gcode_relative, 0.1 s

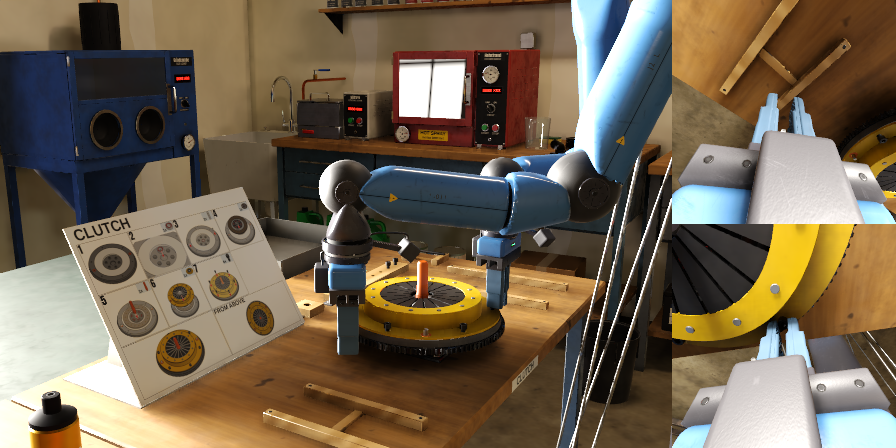R 265 -62 904, 0 0 -100, -52 -86 0, 11. L 532 233 944, 0 0 -100, 0 -100 0, 17. Base. Camera 516 1194 1343, 3 -97 -23, -100 -3 -1

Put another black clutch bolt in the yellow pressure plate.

T1 G91 G1 X0.5 Y0.3 Z-0.3 A0.0 B-0.1 C0.0 S20.6
